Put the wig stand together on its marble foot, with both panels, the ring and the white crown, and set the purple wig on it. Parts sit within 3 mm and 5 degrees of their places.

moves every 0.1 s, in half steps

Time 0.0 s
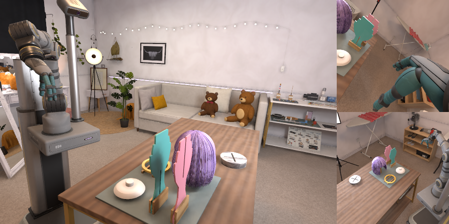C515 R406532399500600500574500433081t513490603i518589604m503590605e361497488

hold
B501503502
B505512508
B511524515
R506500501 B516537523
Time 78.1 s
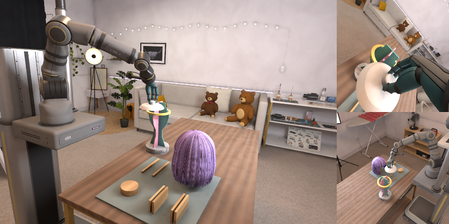C515 R483550484500600501544499590023t512524606i519559607m503560607e403480439

R529448617500488500500
R528464621500488500500
R526486615500490500500
R525508603
R519522578
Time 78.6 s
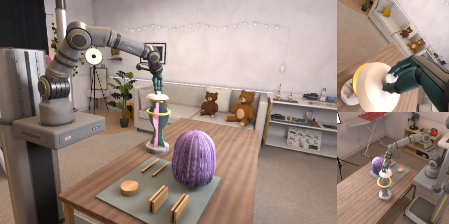C515 R489542509499600500535500594023t512524606i519559607m503560607e415483449

R514526552
R506518525
R503508510
R500500500500498500500
hold
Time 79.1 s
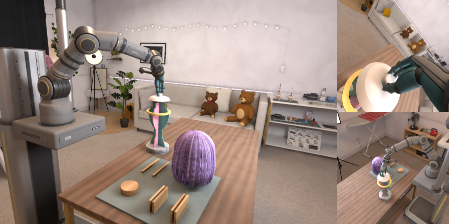C515 R491546519500600500535500594023t512524606i519559607m503560607e419486452

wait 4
R499498496
hold
hold
R499498496
hold
hold
hold
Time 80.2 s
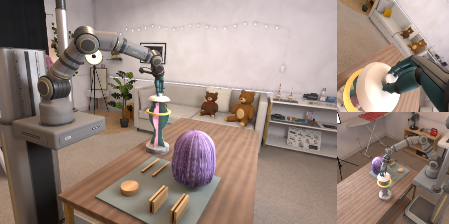C515 R491546518499600500534500594023t512524606i519559607m503560607e419486452

R498506499501500498500
R497514497
R497520497503500497500
R499520496
R499520498
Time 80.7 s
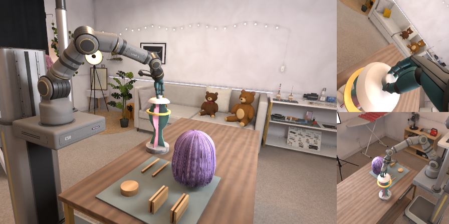C515 R491550518501600502534498594023t512524606i519559607m503560607e419486451

R499520498
R498520499
R499516498
R499510498
hold
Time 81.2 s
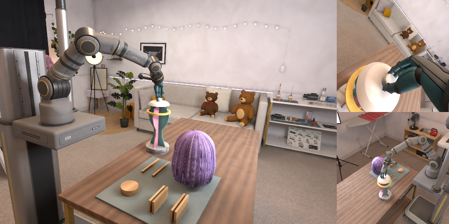C515 R491554518501600502534498594023t512524606i519559607m503560607e421487450

hold
Rt501493500i500507500m500507500
Rt503490500i500510501m500508501
Rt505490499i500511500m500508500
Rt502491499i500508500m500507500
Rt499496499i499505499m500505499
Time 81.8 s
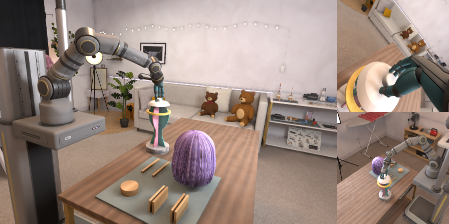C515 R491554518501600502534498594043t515514606i519570607m503569608e421487450

Rt497500499i499503499m500503498
Rt498503499i499502499
Ri500501499
Rt500502500i500499499
hold
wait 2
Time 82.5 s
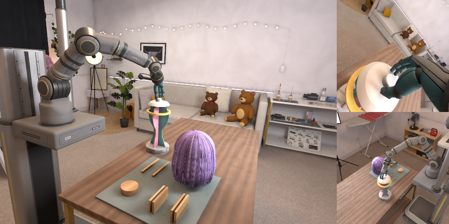C515 R491554518501600502534498594044t513516605i518572605m503572606e421487450

R499484498
R499466498
R499442498
R499428498
R499430498
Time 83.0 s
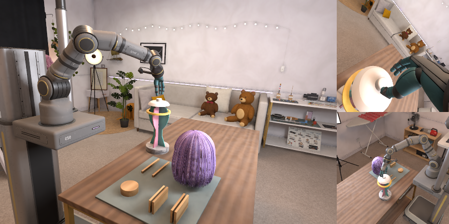C515 R491544518501600502534498594044t513516605i518572605m503572606e419485451

R499444498
R499468498
hold
hold
hold
B499500500
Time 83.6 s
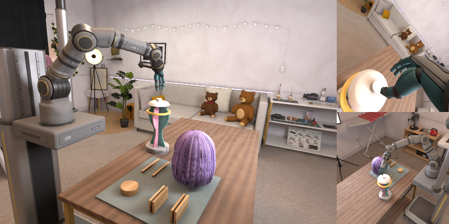C515 R491539519501600502534498594044t513516605i518572605m503572606e417484452

B491502499
R499498498 B476505499
B461509498
B455510498
B459509497
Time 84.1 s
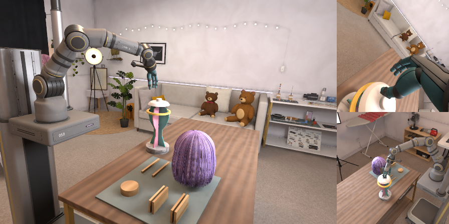C515 R480539526501600502535498594044t513516605i518572605m503572606e407484460

B473506498
hold
hold
hold
hold
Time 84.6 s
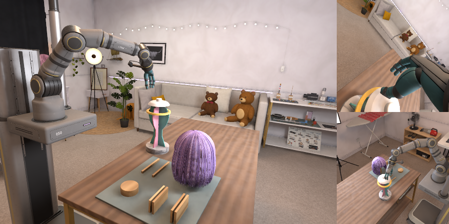C515 R476539530501600502535498594044t513516605i518572605m503572606e401484464

hold
hold
hold
R505504482
R511508461499500498500
R520516429496504493500
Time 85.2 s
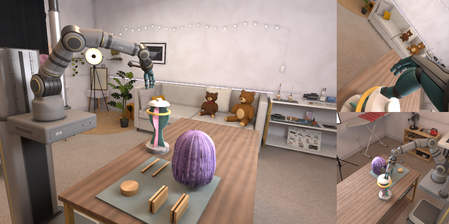C515 R476539529501600502535498594044t513516605i518572605m503572606e401484463

R526520406491506486500
R528522387487510477500
R528524380482512470500
R528526380481514466500
R527532389478516463500
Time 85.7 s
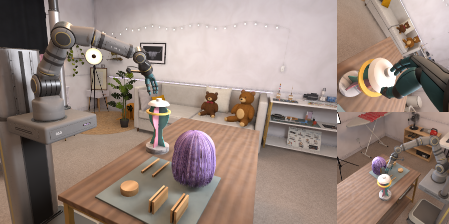C515 R483544505518598492541500591044t513516605i518572605m503572606e395481457

R525538398478516463500
R524546407478516463500
R524552415478516463500
R524558421478516463500
R524562428478516461500
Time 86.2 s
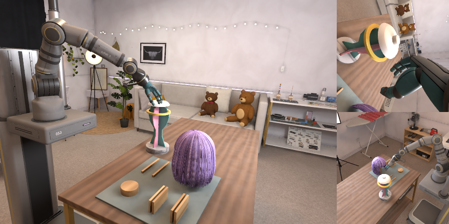C515 R489554484542587473552501585044t513516605i518572605m503572606e389479455

R523566432478516463500
R523568432478516463500
R524570434478516463500
R523572432478516461500
R523576430478516461500
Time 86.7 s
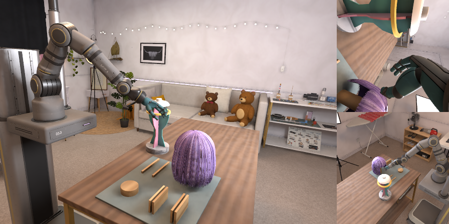C515 R495568470559567455562498579044t513516605i518572605m503572606e396482459

R524582428478518461500
R525588425478518463500
R528594422478518463500
R530598420479516465500e576616462
R528598422482512470500
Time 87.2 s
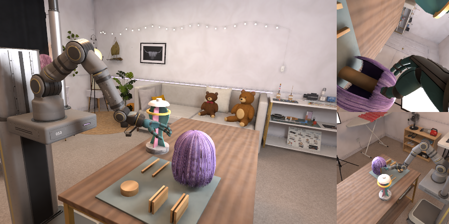C515 R501587453568540438570492571044t513516605i518572605m503572606e413499454

R526594427487510477500
R520576442491506486500
R512556459
R506530477
hold
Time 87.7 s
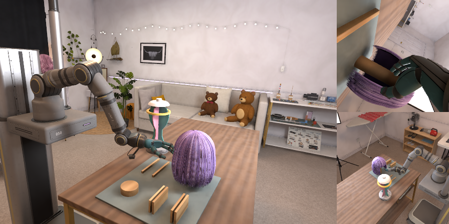C515 R505601442568529433572489569044t513516605i518572605m503572606e420518450

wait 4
R500498500
hold
hold
R508506485
R515512466499500498500
